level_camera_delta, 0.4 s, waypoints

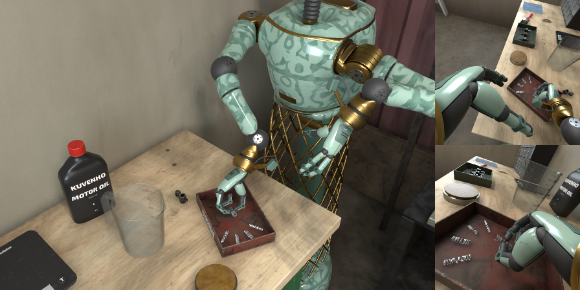R 26 799 751, 9 89 -45, -94 -7 -33, 2, tips 16 27 90, 16 45 92, 5 37 55. L 195 604 758, -62 67 41, 16 -40 90, 81, tips 13 10 103, 18 -89 104, 3 -89 105. Camera 825, -1 61 79, 100 1 0

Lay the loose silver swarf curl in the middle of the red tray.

R507523495500499500499t500503499i500497498m500500500 L500500500500500500500
